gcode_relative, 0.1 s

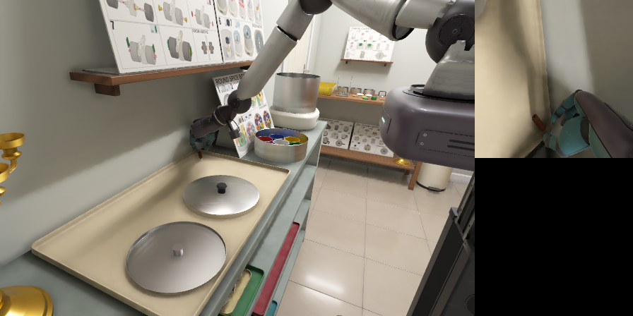R 695 -154 42, 32 -42 -85, 78 62 -1, 11, tips 15 28 125, 15 65 126, 7 44 75, -10 40 66, -22 39 59. Base. Camera 199 620 400, 38 -84 -40, -90 -43 4

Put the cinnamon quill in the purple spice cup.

G91 G1 X0.2 Y-0.2 Z-4.8 A0.0 B0.0 C0.0 S11.3
